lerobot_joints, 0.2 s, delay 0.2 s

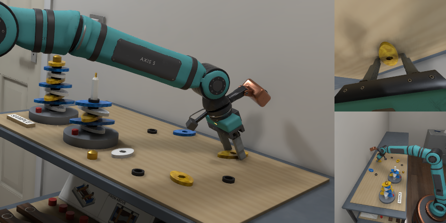R joints 9 19 86 2 45 -4, 942 -133 24, 50 -5 -86, 10 99 0, 58. Base. Camera 61 -1079 417, 55 80 -23, 84 -54 11
{"j1.pos": 9.0, "j2.pos": 18.8, "j3.pos": 86.0, "j4.pos": 2.2, "j5.pos": 44.9, "j6.pos": -4.2, "grip.pos": 53, "forward.pos": 0.0, "left.pos": 0.0, "turn_left.pos": 0.0}

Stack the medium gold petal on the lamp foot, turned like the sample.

{"j1.pos": 9.0, "j2.pos": 18.8, "j3.pos": 85.8, "j4.pos": 2.2, "j5.pos": 45.3, "j6.pos": -4.1, "grip.pos": 31, "forward.pos": 0.0, "left.pos": 0.0, "turn_left.pos": 0.0}
